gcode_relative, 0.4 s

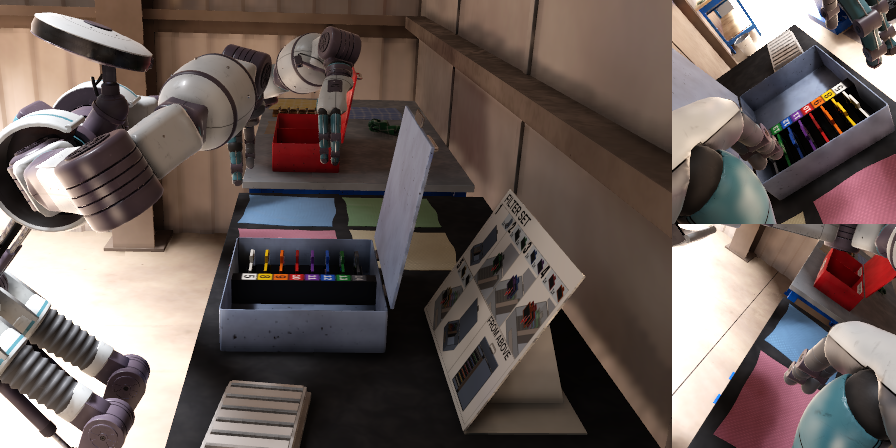R 457 -105 1101, 0 -1 -100, 0 100 -1, 119, tips 21 -14 152, 30 127 154, 6 130 154. L 646 82 1102, -1 0 -100, 1 100 0, 119, tips 21 14 152, 30 -130 154, 6 -130 154. Base. Camera 593 -1654 1535, 4 94 -34, 100 -3 3

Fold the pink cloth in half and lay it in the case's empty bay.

T1 G91 G1 X0.2 Y10.1 Z-6.9 A0.0 B0.0 C0.0 S111.5
T1 M100 (thumb) 0.0 5.3 0.9
T1 M100 (index) -0.2 -7.5 0.4
T1 M100 (middle) 0.1 -5.9 0.1
T2 G91 G1 X0.1 Y0.2 Z-8.8 A0.0 B0.0 C0.0 S114.6
T2 M100 (thumb) 0.0 -4.9 1.0
T2 M100 (index) 0.0 5.0 1.0
T2 M100 (middle) 0.0 6.0 0.0
